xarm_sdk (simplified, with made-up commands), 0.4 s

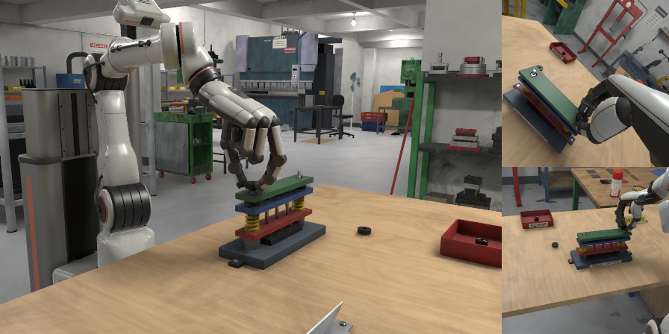R 493 -79 1022, 5 1 -100, 99 14 5, 22, tips 22 44 176, 34 86 178, 9 87 178, -14 61 79, -31 59 72. Base. Camera 905 -801 1202, -49 85 -19, 86 50 1
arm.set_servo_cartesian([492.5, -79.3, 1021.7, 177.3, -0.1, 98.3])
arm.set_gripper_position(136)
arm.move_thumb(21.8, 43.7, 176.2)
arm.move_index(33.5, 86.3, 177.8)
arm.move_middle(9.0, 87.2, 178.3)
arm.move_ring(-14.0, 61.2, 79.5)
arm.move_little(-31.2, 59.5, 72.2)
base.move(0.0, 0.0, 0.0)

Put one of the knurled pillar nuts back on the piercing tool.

arm.set_servo_cartesian([492.3, -80.2, 1019.3, 177.4, -0.1, 98.3])
arm.set_gripper_position(172)
arm.move_thumb(22.2, 40.1, 176.4)
arm.move_index(33.7, 88.8, 177.9)
arm.move_middle(9.0, 90.5, 178.4)
arm.move_ring(-14.1, 61.6, 79.2)
arm.move_little(-30.7, 59.4, 72.2)
base.move(0.2, 0.0, 0.0)
